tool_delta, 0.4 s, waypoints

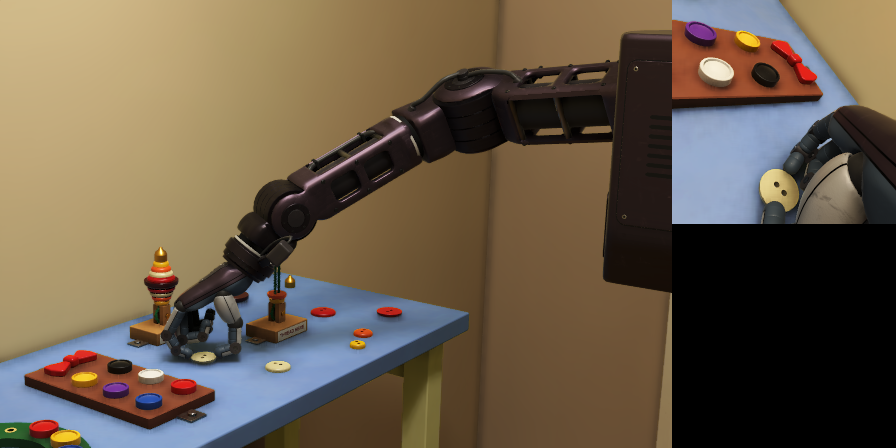R -149 422 1144, 1 98 -18, -100 0 -7, 14, tips 14 20 91, 14 57 92, 5 36 59, -8 34 53, -18 33 48. Camera 424, 0 22 98, 100 -2 0

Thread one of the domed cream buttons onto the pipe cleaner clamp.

R490485453498500511496t500502499i500497499m500500498r500501498l500501498
